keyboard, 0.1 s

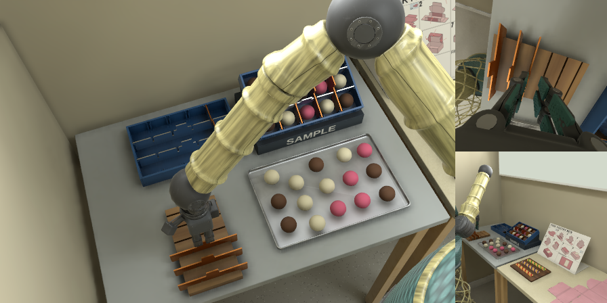R -130 1140 496, 0 100 1, -31 -1 95, 22. Base. Camera 2100, -5 84 54, 100 6 0

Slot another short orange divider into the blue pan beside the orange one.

> f2 s2
